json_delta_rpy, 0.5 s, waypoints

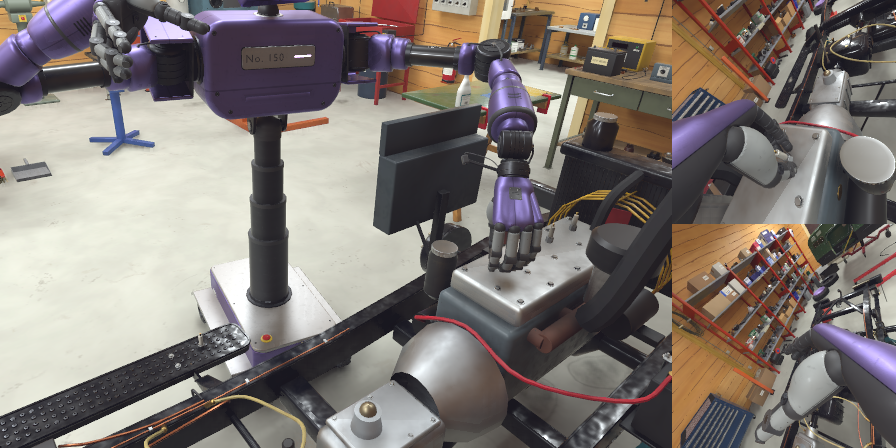R 624 -460 1492, 85 45 -27, 43 -89 -14, 168, tips 26 -19 216, 37 182 218, 7 183 219, -22 184 213, -49 181 180. L 910 358 900, 0 2 -100, -83 56 1, 26, tips 26 -56 217, 37 -108 220, 7 -108 219, -22 -109 213, -48 -112 191. Camera 1799 -674 1677, -77 43 -47, 46 88 5

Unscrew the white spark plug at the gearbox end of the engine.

{"right": {"position": {"x": -0.4, "y": -0.1, "z": -0.1}, "thumb": {"thumb_x": -0.1, "thumb_y": 0.1, "thumb_z": 0.0}, "index": {"index_x": 0.1, "index_y": 0.0, "index_z": 0.0}, "middle": {"middle_x": -0.1, "middle_y": 0.0, "middle_z": 0.0}, "ring": {"ring_x": -0.1, "ring_y": 0.0, "ring_z": 0.0}}, "left": {"position": {"x": 0.2, "y": 2.3, "z": -0.2}, "rotation": {"roll": -0.5, "pitch": 0.0, "yaw": -30.0}, "thumb": {"thumb_x": -0.3, "thumb_y": 0.0, "thumb_z": -0.1}, "middle": {"middle_x": 0.0, "middle_y": -0.2, "middle_z": 0.0}, "ring": {"ring_x": 0.0, "ring_y": 0.7, "ring_z": 0.0}, "little": {"little_x": 0.0, "little_y": -0.4, "little_z": 0.0}}}
